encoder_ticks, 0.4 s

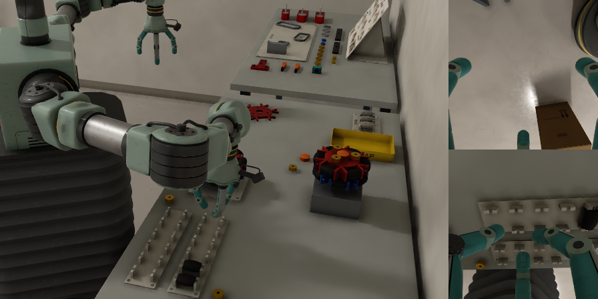R joints 101 59 -110 122 -110 92 6, 383 -268 924, -11 8 -99, -88 -47 6, 35, tips 0 -34 146, 18 10 147, -18 10 146. L joints 111 82 -105 81 -128 118 -140, 397 609 999, 0 0 -100, -16 -99 0, 133, tips 0 75 147, 64 -37 147, -65 -37 146. Torso joints 362. Base. Camera 118 -1229 1651, 25 83 -50, 96 -27 2
3202,2714,793,3433,797,3093,2111,35,0,-34,146,18,10,147,-18,10,146,3312,2981,851,2974,594,3394,454,133,0,75,147,64,-37,147,-65,-37,146,362,0,0,2048

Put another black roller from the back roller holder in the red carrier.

3246,2953,681,3574,622,3099,1716,34,0,-35,147,18,10,147,-18,11,146,3311,2979,851,2972,595,3392,454,133,0,75,147,64,-37,147,-65,-38,146,361,0,0,2048
